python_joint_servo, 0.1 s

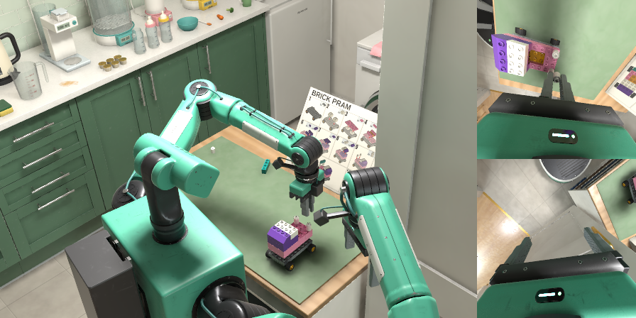R joints 134 65 -92 125 -52 108 -96, 363 -293 352, 0 0 -100, 30 96 0, 110. L joints 110 32 -106 109 104 -79 0, 527 101 147, 0 -1 -100, 96 28 0, 14. Torso joints 645. Base. Camera -309 -966 1314, 41 70 -58, 83 -55 -8
right.servo_j([2.330, 1.134, -1.608, 2.190, -0.911, 1.892, -1.680])
right.gripper.move(0.110)
left.servo_j([1.914, 0.566, -1.848, 1.909, 1.813, -1.387, -0.001])
left.gripper.move(0.014)
torso.move(0.645)
base.move(0.000, 0.000, 0.000)

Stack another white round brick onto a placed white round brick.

right.servo_j([2.330, 1.133, -1.608, 2.190, -0.912, 1.891, -1.680])
left.servo_j([1.896, 0.539, -1.838, 1.921, 1.801, -1.378, -0.043])
left.gripper.move(0.000)
